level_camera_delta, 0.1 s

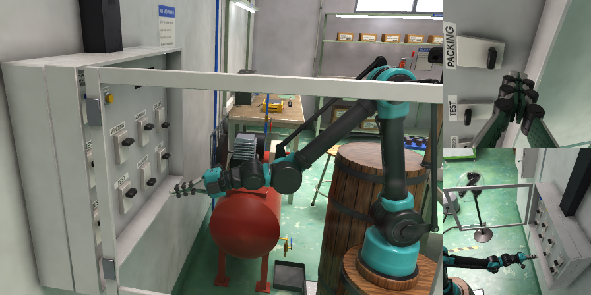R -137 505 1008, -95 29 8, 29 96 -3, 0. Camera 1521, 1 33 94, 100 -3 0

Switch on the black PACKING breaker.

R476507505501501503501
